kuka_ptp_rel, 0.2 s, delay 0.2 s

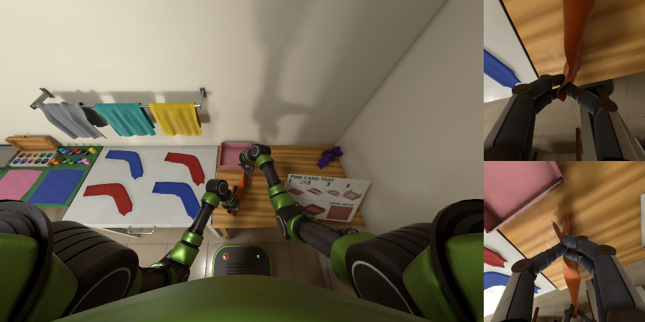R joints -15 18 73 33 -66 123, 587 -27 165, 0 0 -100, -43 -90 0, 0, tips 0 -5 141, 12 6 144, -12 6 144. L joints -21 -9 102 33 -93 89, 364 66 140, 5 11 -99, -40 -91 -12, 0, tips 0 5 141, 12 -6 144, -12 -7 144. Torso joints 807. Base. Head 0 57. Camera 103 0 1019, 54 0 -84, 0 -100 0

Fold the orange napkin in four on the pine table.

R: PTP_REL {A1 -0.50, A2 0.90, A3 -0.61, A4 -1.84, A5 1.87, A6 3.56}
L: PTP_REL {A1 2.12, A2 1.53, A3 -0.09, A4 -2.84, A5 -3.54, A6 -4.82}
